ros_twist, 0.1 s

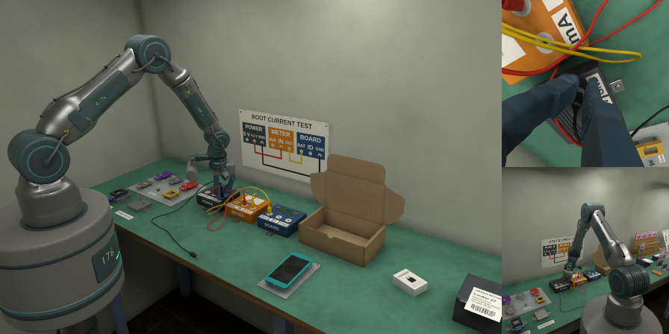R 400 448 918, -5 13 -99, -97 -24 2, 10. Base. Camera 710 -890 1606, -13 91 -39, 99 11 -6

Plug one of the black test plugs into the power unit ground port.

twist: {linear: {x: 0.000, y: 0.000, z: 0.000}, angular: {x: 0.00, y: 0.00, z: 0.00}}
gripper: {position: 0.021}
cmd_vel: {linear: {x: 0.000, y: 0.000}, angular: {z: 0.00}}
